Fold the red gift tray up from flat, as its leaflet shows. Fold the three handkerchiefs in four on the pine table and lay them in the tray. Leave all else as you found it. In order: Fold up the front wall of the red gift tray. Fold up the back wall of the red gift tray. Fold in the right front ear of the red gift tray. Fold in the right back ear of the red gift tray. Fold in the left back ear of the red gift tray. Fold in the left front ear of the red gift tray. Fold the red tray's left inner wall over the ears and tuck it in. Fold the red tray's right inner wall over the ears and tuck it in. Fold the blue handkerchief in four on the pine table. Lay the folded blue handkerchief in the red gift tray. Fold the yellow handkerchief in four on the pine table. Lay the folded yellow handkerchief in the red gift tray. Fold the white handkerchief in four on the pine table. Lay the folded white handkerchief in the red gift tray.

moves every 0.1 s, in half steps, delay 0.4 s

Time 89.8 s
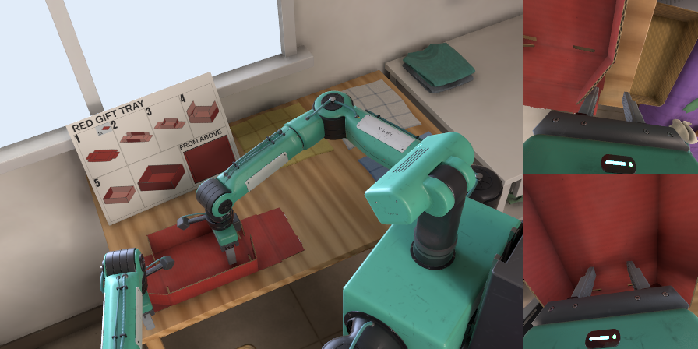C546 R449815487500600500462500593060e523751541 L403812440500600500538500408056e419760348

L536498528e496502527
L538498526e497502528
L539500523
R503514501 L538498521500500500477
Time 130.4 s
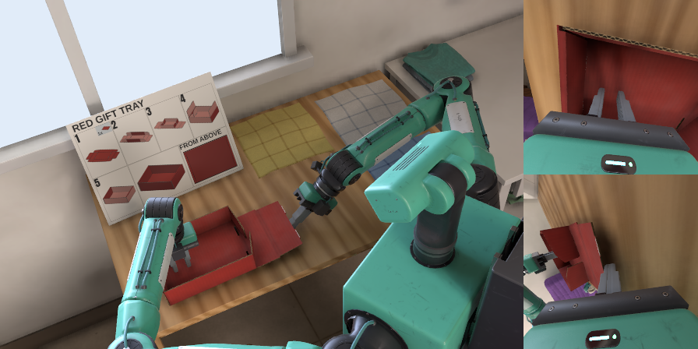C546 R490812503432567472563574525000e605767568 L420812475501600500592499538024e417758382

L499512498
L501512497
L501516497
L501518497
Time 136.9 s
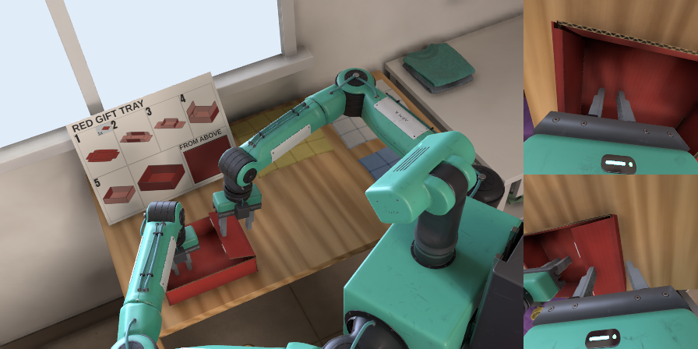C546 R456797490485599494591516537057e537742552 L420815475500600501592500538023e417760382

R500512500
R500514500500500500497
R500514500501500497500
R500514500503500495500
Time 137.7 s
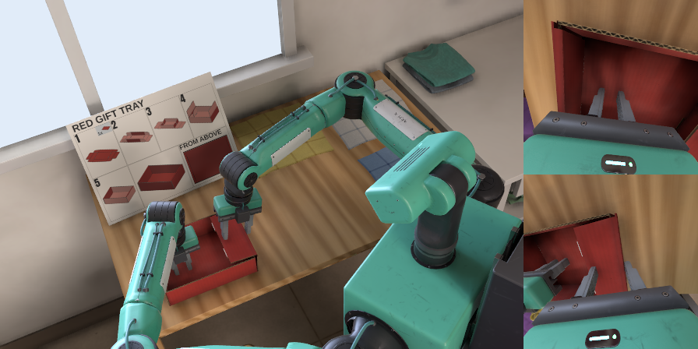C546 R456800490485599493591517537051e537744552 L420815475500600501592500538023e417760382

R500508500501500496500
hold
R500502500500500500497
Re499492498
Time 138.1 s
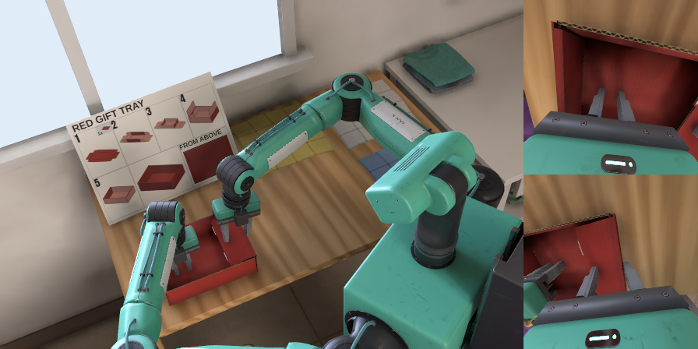C546 R456803490489599495592512537047e534745550 L420815475500600501592500538023e417760382

hold
hold
hold
hold
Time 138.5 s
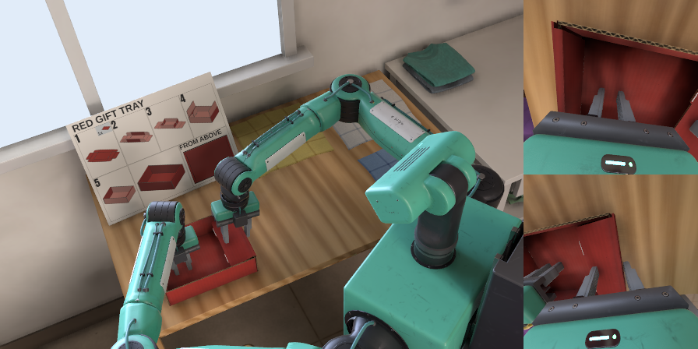C546 R456803490490599496592511537046e534745550 L420815475500600501592500538023e417760382

R500504500501500497500
R500508500501500497497
R500510500501500497500
R500514500503500495500
R499516498503500495496
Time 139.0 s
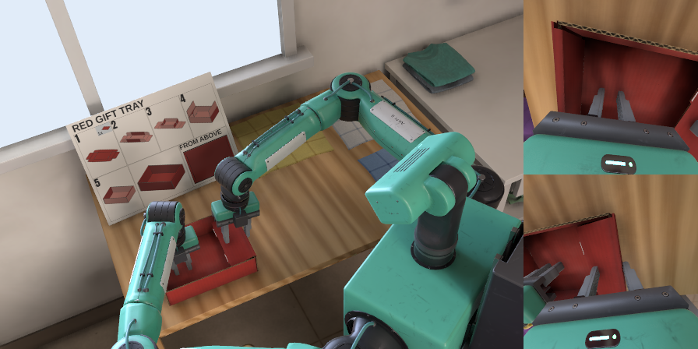C546 R456804490490599495592511537045e534744550 L420815475500600501592500538023e417761382

R499516498501500496500
R497518499501500497500
R497518499501500497495
R500518500501500497500
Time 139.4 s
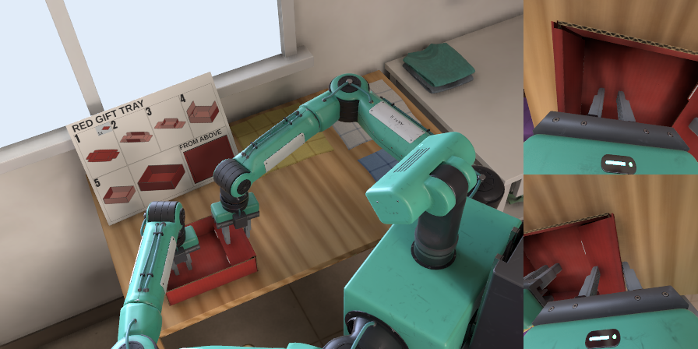C546 R456805490493600497592508538042e533744549 L420815475500600501592500538023e417761382

R497518499499500498500
R497518499501500497500
R499516498501502497493
R499516498501502497495
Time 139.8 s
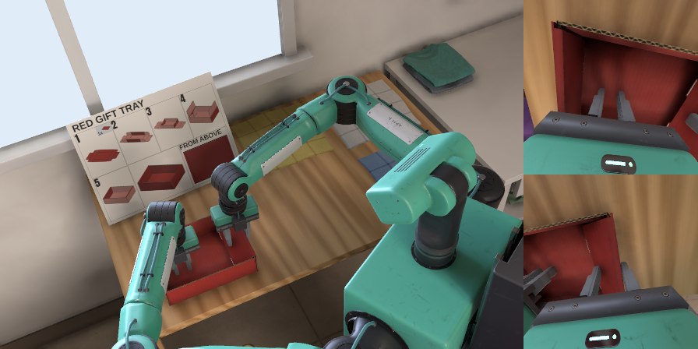C546 R456807490497600498592504538038e531745548 L420815475500600501592500538023e417761382

R497516499501500497497
R500516500
R500514500
hold
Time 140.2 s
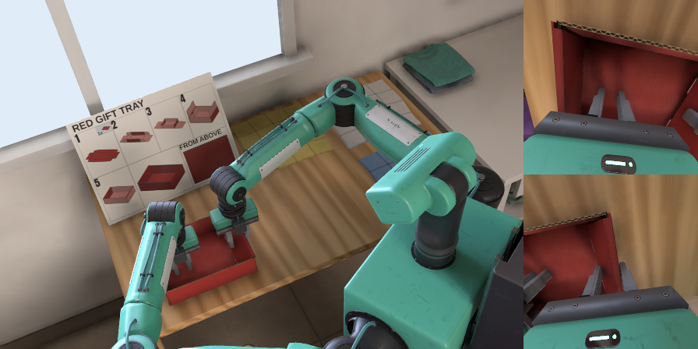C546 R457810491499600499593501538032e530746547 L420815475500600501592500538023e417761382

R497508499
hold
hold
R497502499498500501490
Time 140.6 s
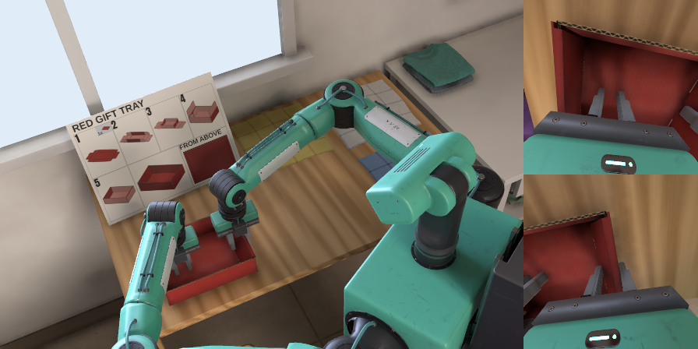C546 R457812491501600500592499538030e530747547 L420815475500600501592500538023e417761382

R499504498499502503490
R499504498501502502490
R502504499500500500490
R504504499500500500490
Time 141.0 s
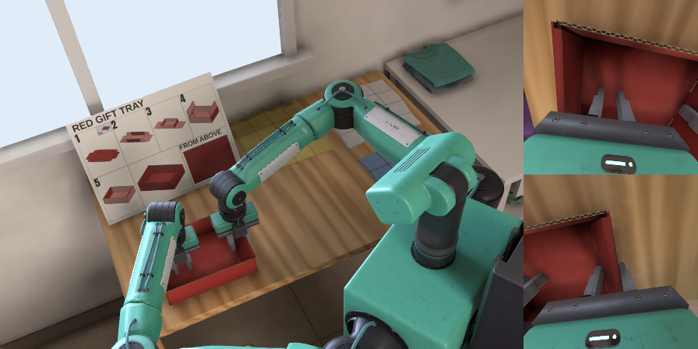C546 R457813491501600500592499538030e530747547 L420815475500600501592500538023e417761382

R504504501500502500490
R506504500
R507504502
R509504501501500496490
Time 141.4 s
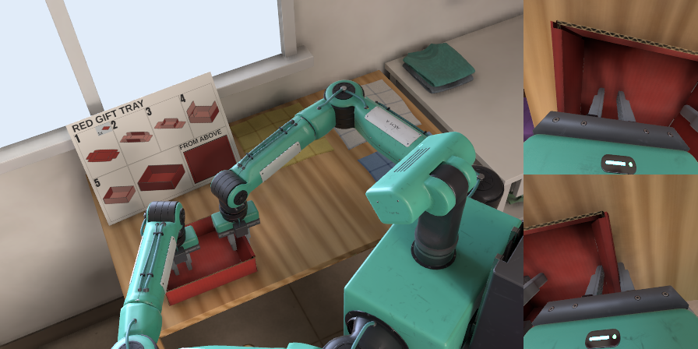C546 R457813491499600499592501538026e530748548 L420815475500600501592500538024e417761382

R509504501501500496490
R506504500501502496490
R506504500503502495490
R504504501503500495490
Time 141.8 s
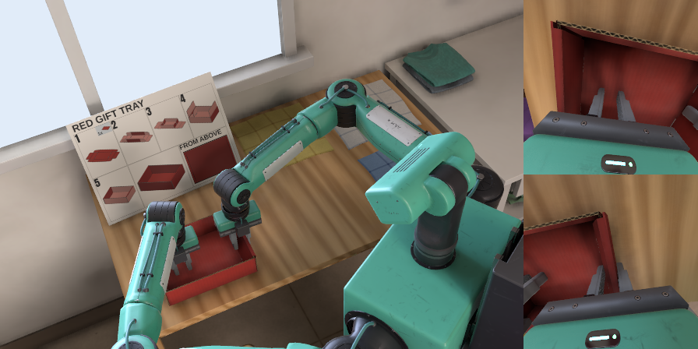C546 R458813491497600499593503538023e532748548 L420815475500600501592500538024e417760382

R504504501501500496491
R504504499501500496491
R502506499501500496492
R502506499501502496493
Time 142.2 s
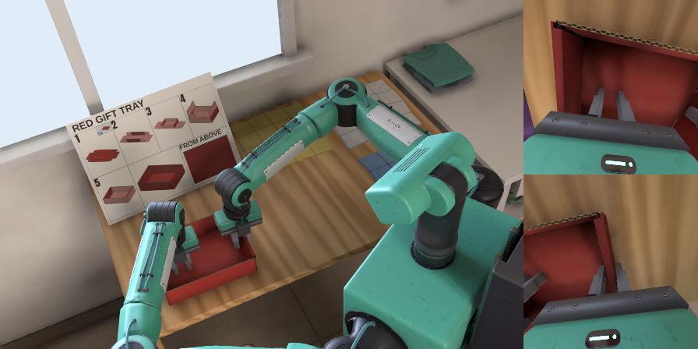C546 R458812491497600499593503538018e532747549 L420815475500600501592500538024e417761382

R502506499499502496493
R499504498499500498493
R497504499499500498495 L502520499
R497504497499500498495
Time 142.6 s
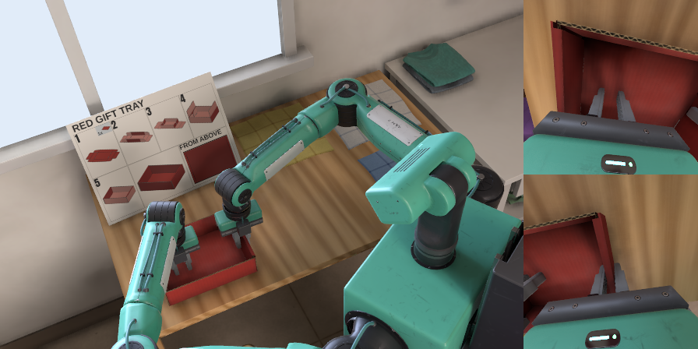C546 R459812491498600500592502538014e532747549 L420815475500600501592500538024e417761382

R497504497500502500495
hold
hold
R497508499
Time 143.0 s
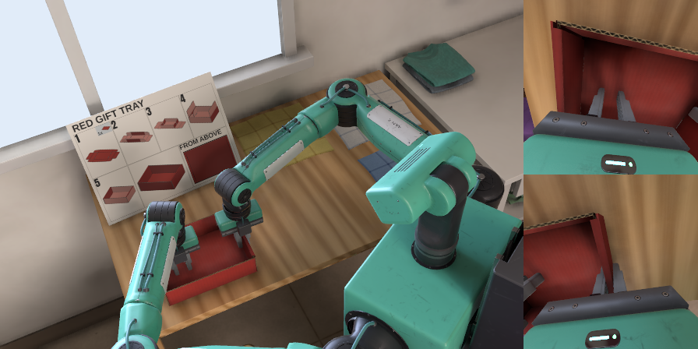C546 R459812491499600500592501538009e532747549 L420815475500600500592500538024e417761382

R499514498
R502520499
R502524499
R502528499
R502530499
L501522497
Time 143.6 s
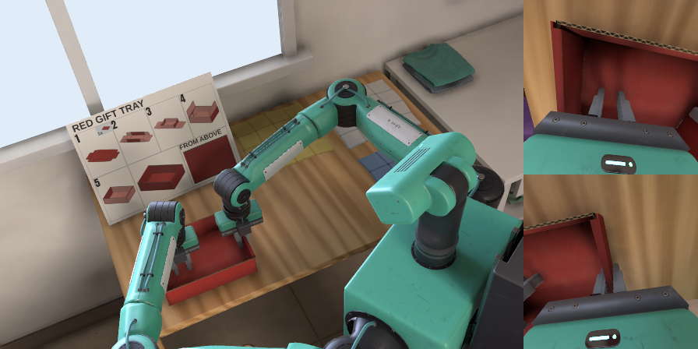C546 R459812492500600500593500538009e532747548 L420815475500600501592500538024e417761382

R502532499
hold
hold
hold
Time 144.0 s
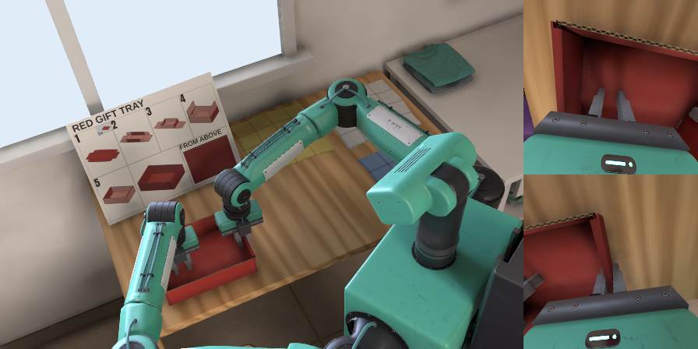C546 R459812492500600500593500538009e532748549 L420815475500600501592500538024e417761382

hold
hold
R502526499
R502528499 L502520499
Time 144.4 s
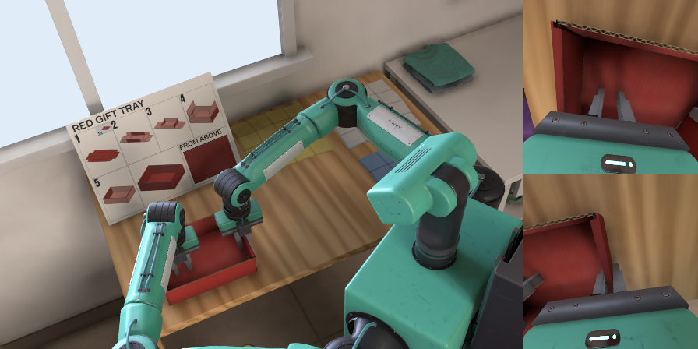C546 R459813492500600500593500538009e532748548 L420815475500600501592500538024e417761382

hold
hold
hold
R502516499 L501514497
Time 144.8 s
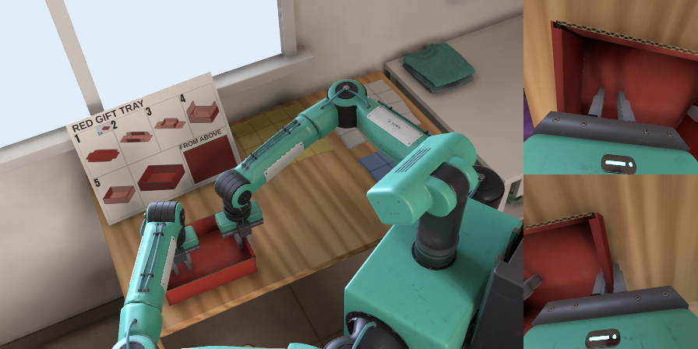C546 R459814491499600500593501538009e532748549 L420815475500600501592500538024e417761382

R502510499498500501511 L501510497
R502502499 L501504497
R502494499500502500520 L502498499
R502486499 L502494499
R501488497 L502492499
